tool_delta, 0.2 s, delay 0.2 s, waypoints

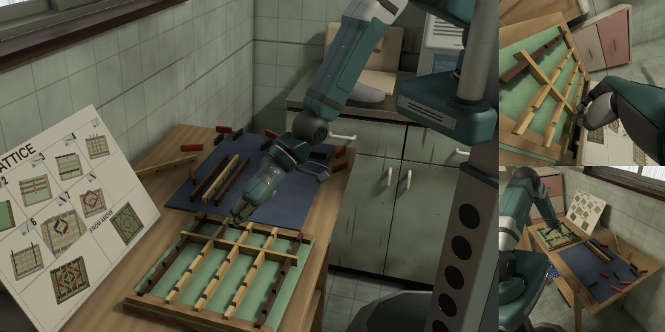R -12 579 897, -46 87 16, -50 -11 -86, 1, tips 15 35 124, 16 59 124, 6 44 73. Base. Camera 662, 1 45 89, 100 -1 0

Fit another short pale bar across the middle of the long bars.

R461453515508515530499t501505499i501496499m500500497 B500500500
